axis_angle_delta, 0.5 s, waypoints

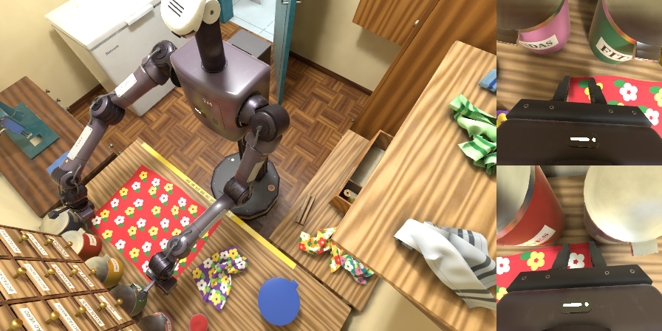R 745 -261 868, 47 2 -88, 4 -100 0, 37. L 706 192 869, 47 2 -88, 4 -100 0, 36. Base. Camera 424 449 1879, -30 -29 -91, -63 78 -4

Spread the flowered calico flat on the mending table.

right position: 0.1 0.2 -1.2
left position: 0.1 -0.2 -1.3; rotation: 0.43 0.60 -0.67 0.8
base: 0.0 0.0 0.0
